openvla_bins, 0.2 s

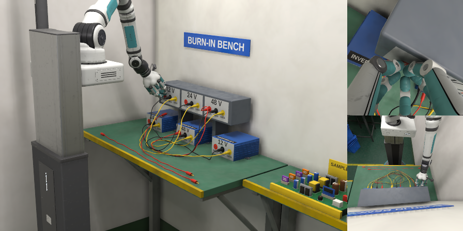R -63 -122 2569, 54 66 52, 30 42 -85, 16, tips 0 -16 147, 7 -2 143, 9 13 147, -9 12 147, -15 -5 147. Base. Camera 752, 1 -97 -25

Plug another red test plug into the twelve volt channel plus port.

125 129 126 128 128 128 41 128 128 128 132 126 127 128 128 128 128 128 128 128 128 128 128 128 128
